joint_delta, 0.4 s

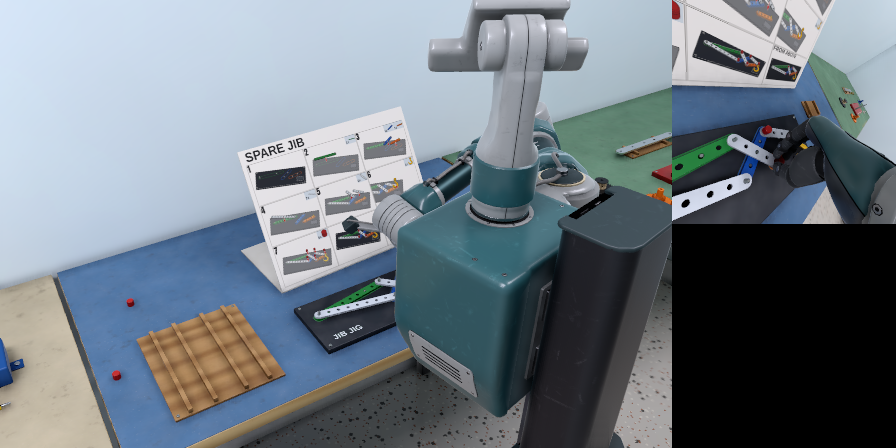R joints 85 52 -110 135 57 -112 146, 361 -214 840, -12 -7 -99, 46 -89 1, 5, tips 15 36 125, 24 53 126, 6 59 126, -10 42 59, -22 40 54. Torso joints 648. Base. Camera -325 577 1615, 65 -55 -53, -66 -75 -2

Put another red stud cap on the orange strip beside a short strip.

R500501500500499501499498t500500500i500500499m500500500r500500501l500500500 B500500500
